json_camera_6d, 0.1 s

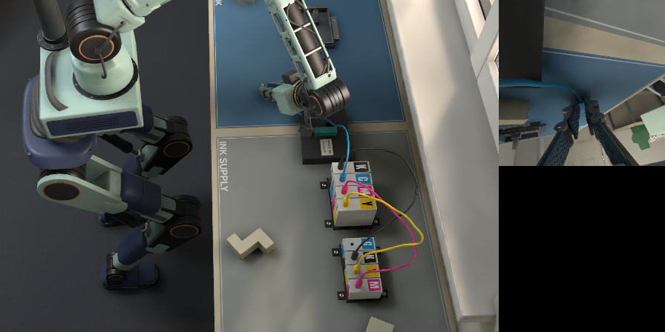R 50 -184 1599, -40 -16 90, -85 45 -29, 11. Base. Camera 1275, 0 -54 -84
{"arm": {"position": [0.050, -0.184, 1.599], "rotation": [0.357, 0.879, 0.316, -0.846, 0.448, -0.289], "gripper": 0.011}, "base": [0.000, 0.000, 0.000]}

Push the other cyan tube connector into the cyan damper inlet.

{"arm": {"position": [0.051, -0.183, 1.595], "rotation": [0.364, 0.878, 0.312, -0.846, 0.451, -0.283], "gripper": 0.000}, "base": [0.000, 0.000, 0.000]}
